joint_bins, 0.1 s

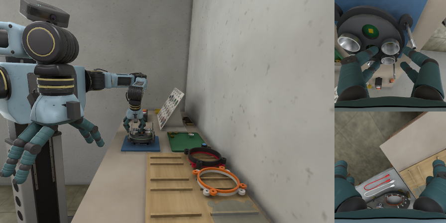R joints 122 35 -120 74 -63 87 117, 556 -235 233, 0 0 -100, -7 100 0, 112, tips 19 -85 119, 19 84 120, -19 84 120, -19 -84 120. L joints 93 78 -101 137 -92 105 -77, 279 314 97, -25 27 -93, -73 -69 0, 45, tips 18 31 131, 19 -31 131, -19 -30 131, -19 30 131. Torso joints 703. Base. Camera 909 -428 422, -49 84 -23, 86 51 5

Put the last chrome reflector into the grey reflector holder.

128 128 128 128 128 128 128 255 128 128 128 128 128 128 128 128 128 128 128 128 134 131 135 122 139 136 133 105 128 128 128 128 128 128 128 128 128 128 128 128 128 128 128 128
